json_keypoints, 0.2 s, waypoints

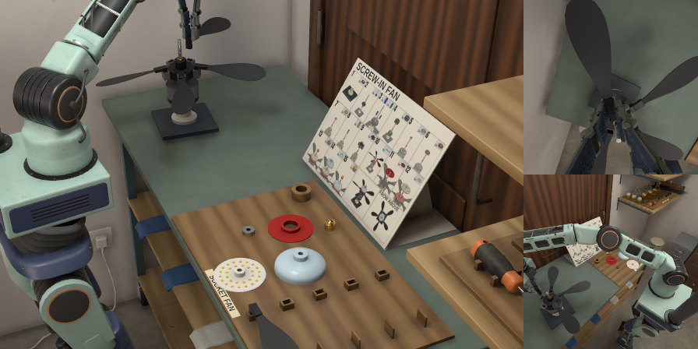R 535 439 261, -1 -1 -100, 49 -87 0, 15. Base. Camera -299 -1432 1122, 41 73 -54, 87 -49 -1
{"arm": {"points": [535.9, 439.4, 380.9, 526.0, 453.9, 260.9, 543.2, 423.3, 260.9]}, "base": [0.0, 0.0, 0.000]}

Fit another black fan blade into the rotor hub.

{"arm": {"points": [536.0, 439.7, 357.9, 531.5, 448.5, 237.9, 541.4, 431.2, 237.9]}, "base": [-0.1, 0.2, 0.000]}
